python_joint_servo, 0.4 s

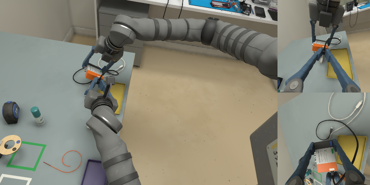R joints 51 58 -51 97 -153 88 87, 639 -403 904, 49 -6 -87, -86 -20 -47, 64. L joints 41 -8 -51 73 -144 43 -61, 589 -308 925, 38 -86 -35, -87 -20 -46, 9. Camera 400 174 1500, 4 -64 -77, -97 -20 11
right.servo_j([0.886, 1.008, -0.892, 1.701, -2.674, 1.528, 1.523])
right.gripper.move(0.064)
left.servo_j([0.710, -0.148, -0.898, 1.265, -2.515, 0.742, -1.059])
left.gripper.move(0.009)

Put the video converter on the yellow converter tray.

right.servo_j([0.884, 1.009, -0.890, 1.713, -2.666, 1.529, 1.524])
right.gripper.move(0.052)
left.servo_j([0.728, -0.193, -0.900, 1.175, -2.490, 0.701, -1.082])
left.gripper.move(0.000)
